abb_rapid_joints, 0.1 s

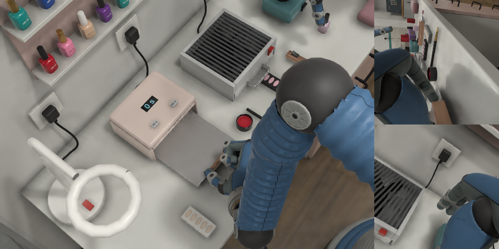R joints 127 9 8 100 37 14 -46, 767 -263 930, 0 0 -100, 100 0 0, 154, tips 26 -17 196, 37 167 199, 7 168 200, -22 168 194. L joints 104 -6 -14 110 -46 75 -55, 667 210 800, 77 -1 -64, -1 100 -2, 33, tips 27 -34 198, 27 -115 200, 11 -72 101, -19 -69 90. Torso joints 328. Camera 368 609 1978, 33 -33 -88, -78 -63 -6
T_ROB_R: MoveAbsJ [126.7,9.2,8.5,100.3,37.4,13.8,-45.9], vmax, fine, tool0;
T_ROB_R: g_MoveTo 153.6;
T_ROB_R: Set_thumb [26.4,-17.3,196.4];
T_ROB_R: Set_index [37.1,167.0,198.5];
T_ROB_R: Set_middle [7.0,167.8,199.6];
T_ROB_R: Set_ring [-22.0,168.4,193.7];
T_ROB_L: MoveAbsJ [104.3,-6.2,-13.9,109.9,-45.7,74.7,-54.9], vmax, fine, tool0;
T_ROB_L: g_MoveTo 33.2;
T_ROB_L: Set_thumb [26.8,-34.5,198.1];
T_ROB_L: Set_index [26.8,-115.3,199.7];
T_ROB_L: Set_middle [10.9,-71.7,101.3];
T_ROB_L: Set_ring [-18.6,-69.0,90.0];
Set_torso [327.9];

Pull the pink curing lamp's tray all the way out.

T_ROB_R: MoveAbsJ [126.7,9.2,8.5,100.4,37.3,13.9,-45.9], vmax, fine, tool0;
T_ROB_R: Set_thumb [26.3,-17.3,196.4];
T_ROB_R: Set_ring [-22.1,168.4,193.7];
T_ROB_L: MoveAbsJ [104.5,-6.1,-14.0,110.0,-46.0,74.5,-54.6], vmax, fine, tool0;
T_ROB_L: g_MoveTo 18.2;
T_ROB_L: Set_thumb [27.1,-42.5,196.9];
T_ROB_L: Set_index [27.8,-107.9,198.6];
T_ROB_L: Set_middle [11.0,-71.9,101.0];
T_ROB_L: Set_ring [-18.4,-69.1,89.6];
